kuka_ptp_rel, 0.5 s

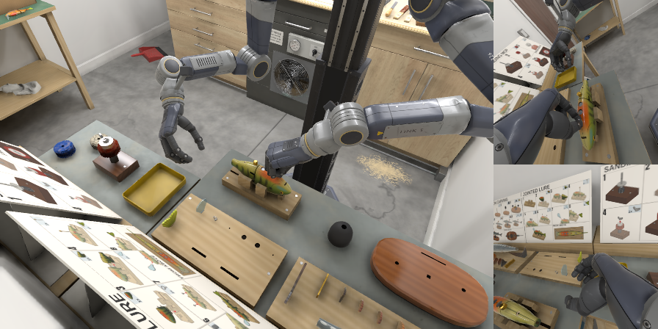R joints 48 9 -26 91 57 -75 -8, 482 -180 986, 0 74 -67, 100 0 0, 38, tips 15 20 124, 21 73 125, 4 73 125, -13 74 121, -28 76 110. L joints 49 65 -108 102 69 -39 -13, 413 41 977, 3 -5 -100, -36 93 -6, 0, tips 15 -43 124, 17 -52 125, 7 -44 68, -10 -40 61, -21 -40 55. Torso joints 726. Base. Camera 878 237 1569, -56 -35 -75, -55 84 2

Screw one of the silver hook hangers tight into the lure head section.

R: PTP_REL {A1 0.00, A2 0.07, A3 0.01, A4 -0.13, A5 0.06, A6 0.01, A7 -0.04}
R: GRIP(38.4)
L: PTP_REL {A1 -14.00, A2 0.44, A3 11.00, A4 -22.02, A5 34.58, A6 -27.68, A7 -61.12}
L: SET_middle({middle_x 0.0, middle_y -0.1, middle_z -3.1})
L: SET_ring({ring_x 0.1, ring_y -0.8, ring_z -1.4})
L: SET_little({little_x -0.4, little_y -1.5, little_z -2.8})
